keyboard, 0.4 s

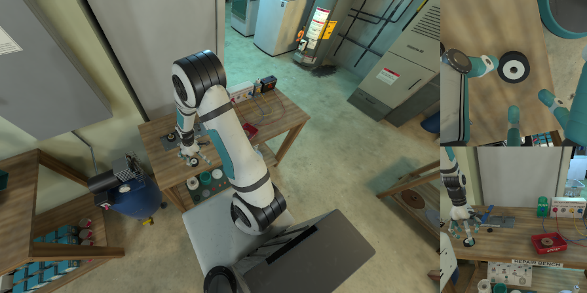R -160 829 478, 0 100 0, -70 0 -71, 72, tips 0 -44 146, 113 -37 129, 26 35 147, -26 36 147, -112 -36 129. Camera 1745, 0 83 55, 100 0 0

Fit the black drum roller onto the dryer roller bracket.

> f4
